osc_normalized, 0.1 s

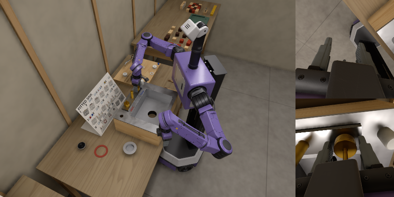R 409 -150 210, 0 -1 -100, -50 -86 1, 54. L 340 399 327, 0 0 -100, 0 -100 0, 51. Base. Camera 540 917 1323, -13 -64 -76, -98 20 0

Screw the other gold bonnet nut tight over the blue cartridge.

[0.000, 0.000, 0.000, 0.000, 0.000, 0.000, -0.16, 0.000, 0.000, 0.000, 0.000, 0.000, 0.000, -0.08, 0.000, 0.000, 0.000]
